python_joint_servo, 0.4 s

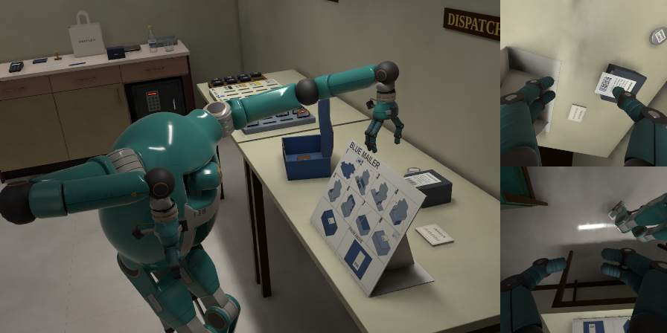R joints 143 116 -118 137 105 -87 -88, 303 -353 152, 1 1 -100, -69 73 1, 46, tips 0 -32 129, 12 31 131, -12 31 131. L joints 100 69 -58 57 89 -108 -109, 582 414 217, 0 -2 -100, 52 85 -1, 87, tips 0 53 146, 12 -52 147, -12 -51 147. Torso joints 447. Base. Camera 1038 -1121 879, -49 77 -41, 86 50 -9
right.servo_j([2.494, 2.022, -2.055, 2.387, 1.829, -1.523, -1.538])
right.gripper.move(0.046)
right.move_thumb(0.000, -0.032, 0.129)
right.move_index(0.012, 0.031, 0.131)
right.move_middle(-0.012, 0.031, 0.131)
left.servo_j([1.746, 1.201, -1.011, 1.002, 1.558, -1.879, -1.910])
left.gripper.move(0.087)
left.move_thumb(0.000, 0.053, 0.146)
left.move_index(0.012, -0.052, 0.147)
left.move_middle(-0.012, -0.051, 0.147)
torso.move(0.447)
base.move(0.000, 0.000, 0.000)

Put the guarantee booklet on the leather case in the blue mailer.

right.servo_j([2.493, 2.027, -2.056, 2.385, 1.828, -1.525, -1.545])
right.move_middle(-0.012, 0.031, 0.130)
left.servo_j([1.748, 1.200, -1.011, 1.007, 1.559, -1.881, -1.904])
left.move_middle(-0.012, -0.052, 0.147)
base.move(0.073, 0.054, -0.153)
